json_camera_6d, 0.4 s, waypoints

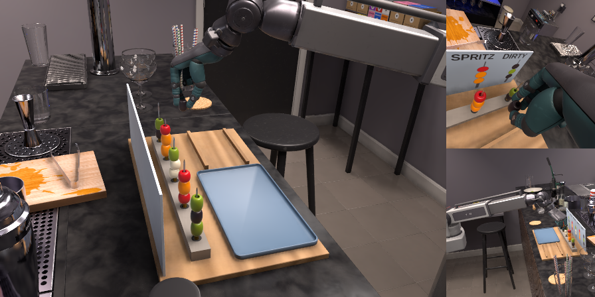R -83 -103 874, -11 93 35, -84 -28 46, 10, tips 15 35 122, 24 62 123, 6 58 122, -8 30 68, -17 30 61. Base. Camera 471, 4 -88 -47
{"arm": {"position": [-0.083, -0.103, 0.874], "rotation": [-0.529, 0.245, -0.813, -0.841, -0.276, 0.464], "gripper": 0.010, "thumb": [0.015, 0.035, 0.122], "index": [0.024, 0.062, 0.123], "middle": [0.006, 0.058, 0.122], "ring": [-0.008, 0.030, 0.068], "little": [-0.017, 0.030, 0.061]}, "base": [0.000, 0.000, 0.000]}

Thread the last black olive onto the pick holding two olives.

{"arm": {"position": [-0.141, -0.129, 0.901], "rotation": [-0.530, 0.244, -0.812, -0.840, -0.282, 0.463], "gripper": 0.000, "thumb": [0.017, 0.043, 0.120], "index": [0.023, 0.057, 0.122], "middle": [0.006, 0.057, 0.121], "ring": [-0.008, 0.030, 0.067], "little": [-0.017, 0.031, 0.061]}, "base": [0.000, 0.000, 0.000]}
